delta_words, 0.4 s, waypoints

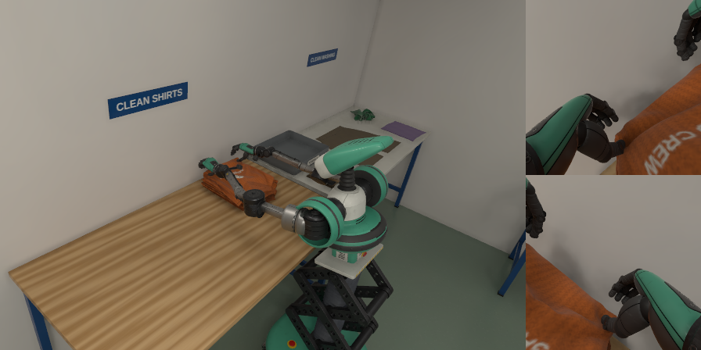R -38 1056 1945, -53 81 26, -71 -59 37, 34, tips 15 22 125, 21 71 125, 4 71 125, -12 71 122, -27 73 109. L -178 1060 1768, -36 81 47, 49 59 -64, 33, tips 15 -23 125, 21 -71 126, 4 -71 125, -13 -71 122, -28 -74 109. Base. Camera 1964, 6 51 86, 99 -11 0

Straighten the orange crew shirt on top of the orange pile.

R right 8 up 40 near 1 tipnear 1 tipright 2 open 1t500500500i500500500m500500500r500500500l500500500 L right 2 up 40 near 7 tipnear 1 tipright 1 close 1t500500500i500500500m500500499r500499499l500500500
